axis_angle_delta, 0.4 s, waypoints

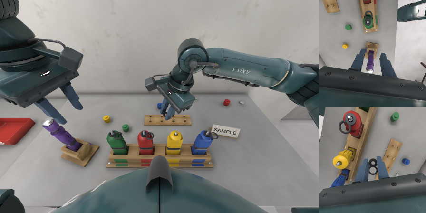R 381 -22 192, 2 24 -97, 83 54 16, 21. L 300 220 292, 0 0 -100, -94 34 0, 38. Base. Head 0 45. Camera 111 0 498, 71 0 -71, 0 -100 0

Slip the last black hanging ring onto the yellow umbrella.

right position: -3.1 -1.3 1.8; rotation: 0.15 0.26 -0.95 19.9; gripper: 0.0
left position: 0.0 0.0 0.0
base: 0.0 0.0 0.0
